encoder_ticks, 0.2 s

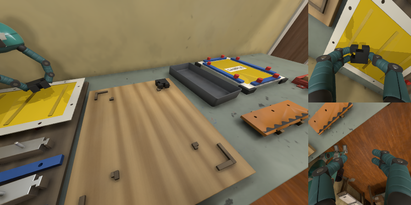R joints 98 109 -95 119 -77 78 -62, 333 -431 199, -1 0 -100, 1 -100 0, 59, tips 0 -39 146, 12 38 147, -12 38 147. L joints 48 93 -54 107 94 -69 -1, 389 425 88, 4 -8 -100, -88 46 -7, 38, tips 0 28 145, 12 -28 146, -12 -28 146. Torso joints 483. Base. Head 12 41. Camera 190 17 247, 74 15 -66, 20 -98 0
3166,3283,967,3405,1173,2937,1340,59,0,-39,146,12,38,147,-12,38,147,2598,3104,1431,3269,3116,1265,2039,38,0,28,145,12,-28,146,-12,-28,146,483,0,0,2048,2179,2519

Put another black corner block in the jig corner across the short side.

3166,3282,966,3404,1173,2936,1340,60,0,-40,146,12,38,147,-12,38,147,2648,3017,1431,3289,3079,1212,2017,23,0,10,139,12,-14,142,-12,-14,142,484,0,0,2048,2179,2518
